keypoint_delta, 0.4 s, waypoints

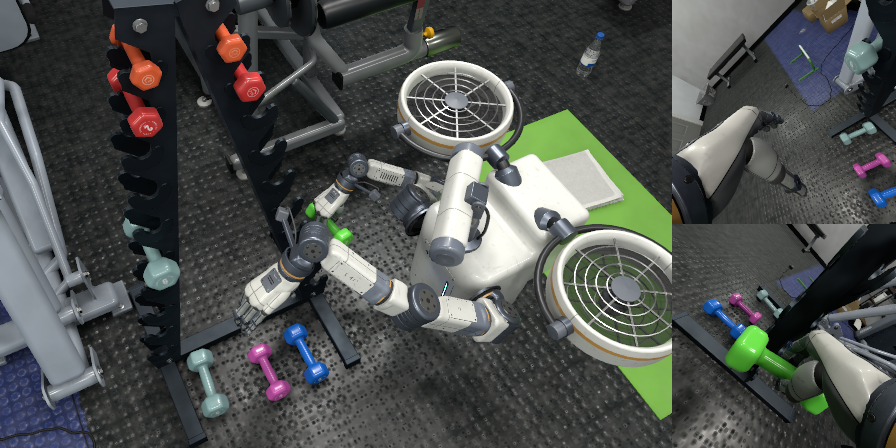R 30 1546 1048, -6 100 -4, -76 -7 -64, 11, tips 15 33 124, 24 59 125, 3 58 125, -10 43 56, -22 42 50. L -107 1143 569, 0 100 0, 88 0 48, 96, tips 15 12 123, 21 -106 124, 4 -106 125, -13 -107 122, -28 -104 102. Camera 1872, 3 83 56, 100 -3 0

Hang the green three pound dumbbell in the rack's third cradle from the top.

R498355519429484437448472452t504530487i497483493m502484491r500499500l501499501 L500500500500500499500500499
